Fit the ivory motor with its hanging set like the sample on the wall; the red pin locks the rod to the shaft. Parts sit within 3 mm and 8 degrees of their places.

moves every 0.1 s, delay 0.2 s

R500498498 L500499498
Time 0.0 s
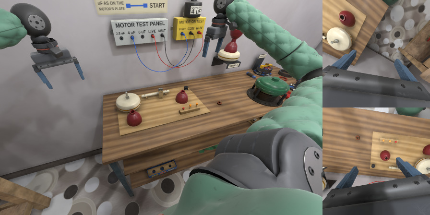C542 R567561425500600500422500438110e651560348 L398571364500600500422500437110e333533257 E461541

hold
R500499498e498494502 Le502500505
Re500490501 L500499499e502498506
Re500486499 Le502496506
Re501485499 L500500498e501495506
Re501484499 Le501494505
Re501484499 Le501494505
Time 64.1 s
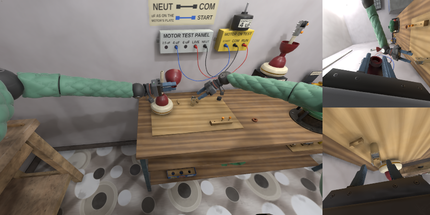C542 R568643437433574507489500401057e661571322 L518594398599491504506589546032e361553335 E494541

L493491510518504506500
L493490511518504506500
L492491512518504506500
L492491512518503506500
L492491512518503506500
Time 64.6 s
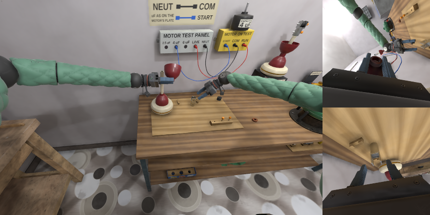C542 R568643437433574507489500401057e661571322 L515590404600501496502569572032e364542336 E494541

L492491512518504506500e516482507
L492491513518504506500
L492491513518503506500
L492492512518503506500
L492492512518504506500
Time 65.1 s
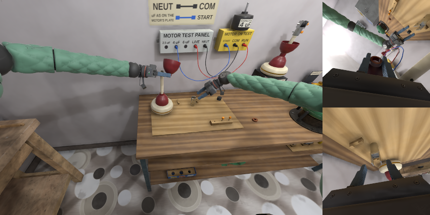C542 R568643437433574507489500401057e661571322 L511586411599515492501542591032e367532336 E494541

L492491513518504506500
L491491514518503506500
L491492513516503506500
L492494513514503505500
L492499513511502503500
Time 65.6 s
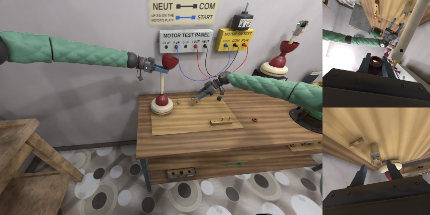C542 R568643437433574507489500401057e661571322 L507582418596527492504514599032e370525336 E494541

L492503513507501502500
L493504512
L494504509
L495503505
L497501502
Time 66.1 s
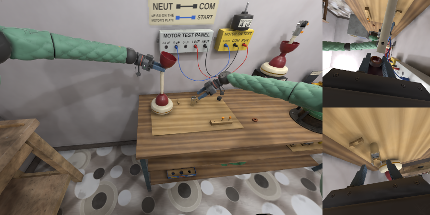C542 R568643437434574507489500401057e661571322 L504583426594533493507501600032e372524337 E494541

hold
hold
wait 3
R498498499 L498499499
hold
hold
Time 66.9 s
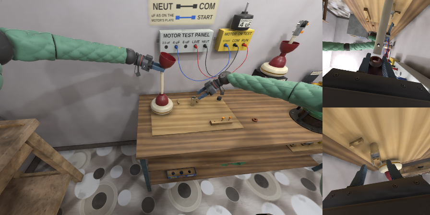C542 R568643437433574507489500401057e661571322 L503585427594533493507501600032e373525338 E494541

hold
L499499498
L499500498e510505507
L499503498
L500504498
L500506497
L500506497500501499500
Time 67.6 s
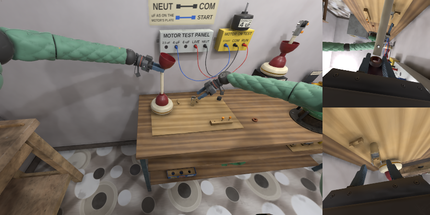C542 R568643437433574507489500401057e661571322 L503586427594533493507501600032e373525338 E494541

L497503498
L494500499500500499500
L494498499500500494500
L497498498500500488500
L498500499499500485500
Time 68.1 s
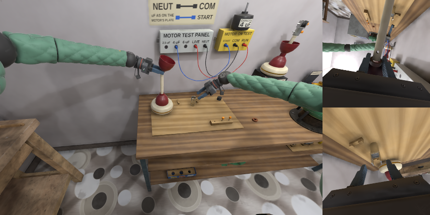C542 R568643437433574507489500401057e660571322 L502588426595531493508501600032e371530338 E494541

L498500499499500485500
L499500499499500485500
L499498498499500486500
L499499498499500490500
L499501498
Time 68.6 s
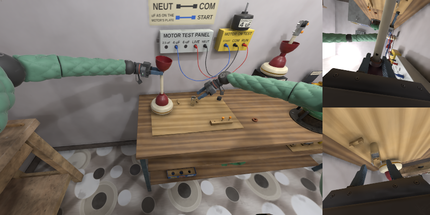C542 R568643437434574507489500401057e661571322 L502589427600506492508500600032e367550338 E494541

hold
hold
L499499499
hold
hold
hold
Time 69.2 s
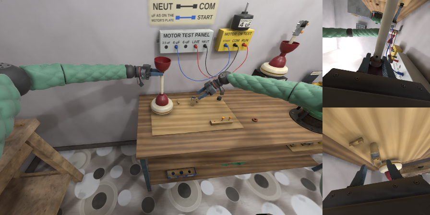C542 R568643437433574507489500401057e661571322 L502590427600499492508500600032e366554338 E494541

R498499499
R495502499 L499499498
R491506500 L499500498
R488510500500501500500e486507515 L499501499
R487511501 L499501499
R488510500 L499501499
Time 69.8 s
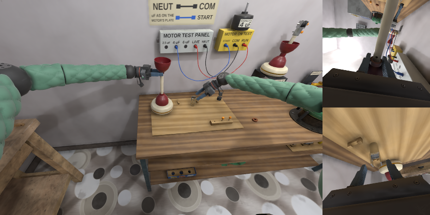C542 R565646437433574507489500401057e659572324 L502590427600499492508500600032e366554338 E494542

R490508500 L501501498
R492506500 L503499498
R494504499 L503501498
R496502499500500500460 L501504498
R497500499500500500460 L499505498
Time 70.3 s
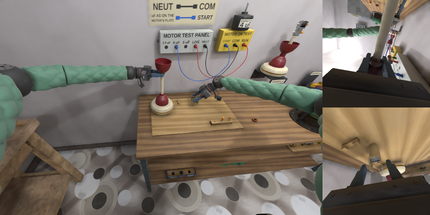C542 R560652438433574508488500401057e656574326 L503592426600499492508500600032e367555338 E494541

R498498499500500500460 L498504499
R499498499500500500460 L497503499
R499498499500500500490 L495501499
R499498498500500500490 L496502499
R499498498500500500490 L498504498e510504506
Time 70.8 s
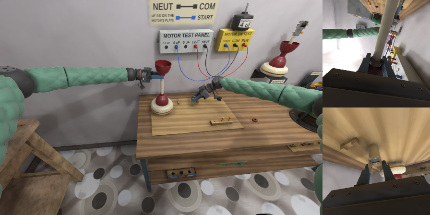C542 R560652438433574508488499401033e656575326 L502595426600499492508500600032e367557338 E494541

L499506498e510508506
L499507499500500499500e510513506
Re492502508 L500510499500500497500e510520505
L501511499500500494500e511526505
L501514498500500494500e512527505
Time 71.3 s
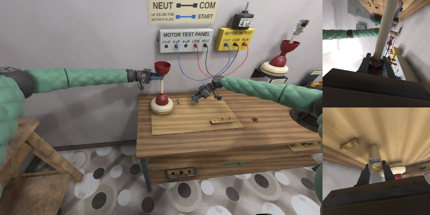C542 R559651438433574507488499401033e656574326 L502598427600497492508500600032e367559339 E494542

L500519498499500496500
L500522499
L499528498500500499500
L499529498
L499528499
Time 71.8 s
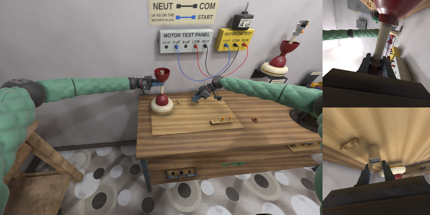C542 R559652438433574508488499401033e656574326 L503608426599491492508501600032e369569339 E494541

L499524499
L499519499e514516504
L500513498e513512504
L500508498e512509505
L499505499e511506505
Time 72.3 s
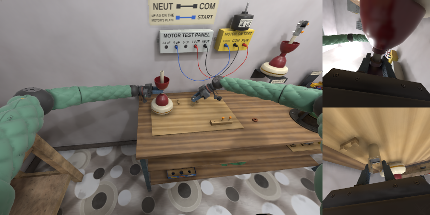C542 R559652437433574507488499401033e656574326 L502623426599491492508500600032e372579339 E494541

L498501499500500500510
L499499499500500500508
hold
L499498499
hold
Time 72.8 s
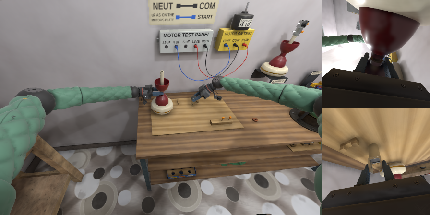C542 R559652438433574507488499401033e656574326 L503625426599491492508501600040e373579339 E494541

hold
L499499499
L499502499
L499504498
L499505498
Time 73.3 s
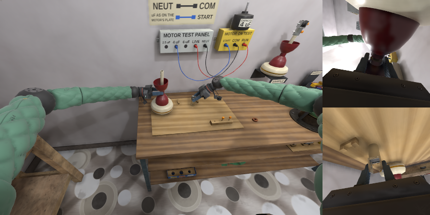C542 R559652438433574507488499401033e656574326 L502625426599491492508501600040e373579340 E494541

L499505499500500500522
L500503499
hold
L499499498
hold
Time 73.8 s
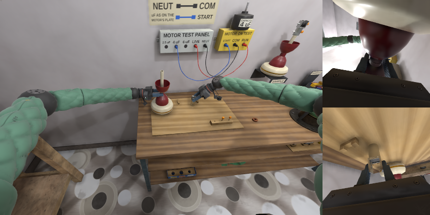C542 R559652438433574507488499401033e656574326 L503628426599491492508501600060e374581340 E494541

hold
hold
hold
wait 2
R499494499 L496498499
R499489499 L493498500
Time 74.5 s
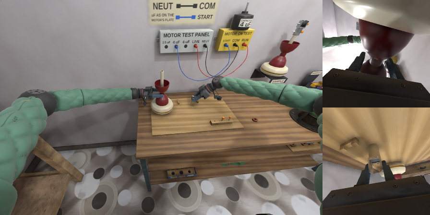C542 R559652438433574507488499401033e656574326 L502628426599491492508501600062e374581339 E494541

R499480499 L486499500
R499474498501501499500 L480499500
R499469497502503498500e501489500 L475499500
R497469494504505498500e503485499 L474498500501499499500
R495471492506508496500 L475498500502498500500
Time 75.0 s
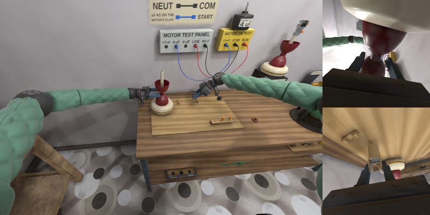C542 R559642437435575510486501401033e658569324 L494628427599491492508501600062e370581337 E494542

R493474490508512494500 L477498499504498501488
R493473489509514493500 L482495497507497501500
R493475488509514493500 L486494494509496502500
R492474487509515493500 L491493492512495502500
R492474487510515493500 L494492491515494503500
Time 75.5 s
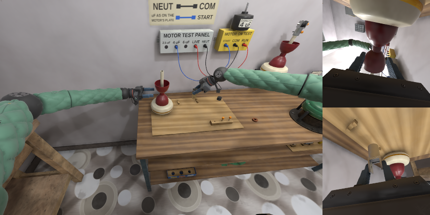C542 R557629433447578534467517407033e665557318 L484627426600493496503491600050e362580332 E494541

R493474488509514493500 L496492490516493503500e490501493
R492474488509515493500 L495491490517493503500
R490473489508514494500 L496491490517493503500
R489473490507513495500e489493513 L496491490517493503500
R487474492505512496500e487491516 L496491490516493503500
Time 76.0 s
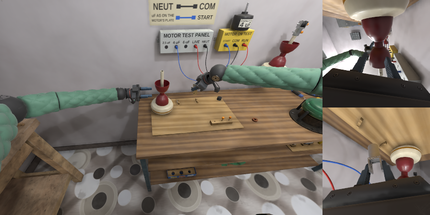C542 R553616427470575558447537424033e666550316 L482623422600498508492462592050e352579325 E494541

R486475493504511496500 L496490490516493503500
R484475494502510496500 L495491489516492503500
R482474496500508497500 L496491490516493503500
R480474497499508498500 L496490490516493503500
R478475498497507499500 L496490490516493503500
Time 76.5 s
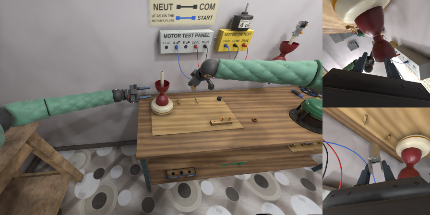C542 R545603424487574566436545437033e661545323 L480619417598500521484436575050e343584316 E494541

R476475500496505500500e473483525 L496490490516493504500
R474474502494504500500 L496491491516493504500
R472475503493504501500 L497491492516493504500
R470476504492503502500 L498491492516493505500
R468476506490501503500 L499491493515493506500
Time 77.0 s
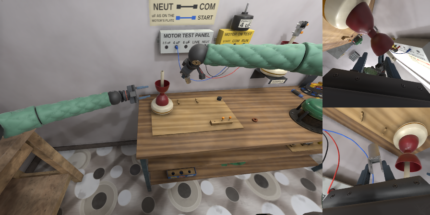C542 R533590425493579561430540440033e649536334 L479615413594499533481416551050e338591308 E494541

R467475507489501504500 L500492493515493506500
R467475508488501505500e465489524 L501492494515494507500
R466475508488500506500 L501493494515494507500
R467475508489500505500 L501492495514494507500
R467476508489500505500 L502493496514494508500
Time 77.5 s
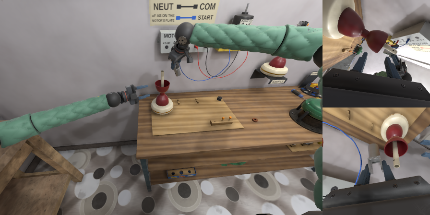C542 R515578429488589543427521435033e634530345 L479611410590500544488403523050e336598301 E494541

R468477507489500505500 L502493497514494509500
R470479507489500505500e464497519 L503493497514495510500
R475488504492500503500 L504494498513495510500
R480496501496501502500 L505494498513495510500
R487504499498501501500 L505495499513494511500
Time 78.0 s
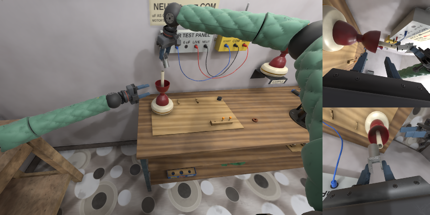C542 R500569433481595526426503433033e620527352 L480609409585501552502400499050e336600300 E494541

R493506499499500501500 L506494500513494511500
R497505498 L507494500512495512500
R500501498 L507495501511495513500
L507494502511495513500
L507496502512495513500
